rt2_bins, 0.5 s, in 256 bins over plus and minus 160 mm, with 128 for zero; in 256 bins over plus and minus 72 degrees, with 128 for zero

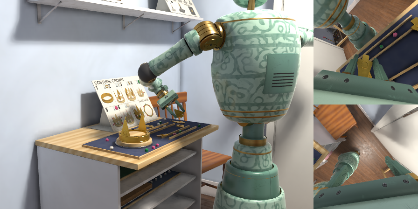R 351 -448 370, 0 0 -100, 0 -100 0, 110. L 335 209 99, -64 -36 -67, 18 78 -60, 43. Base. Camera -1169 1087 438, 88 -44 -17, -44 -90 0

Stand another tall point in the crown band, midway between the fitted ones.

0 128 128 128 128 128 128 0 110 211 142 93 92 88 178 128 128 128
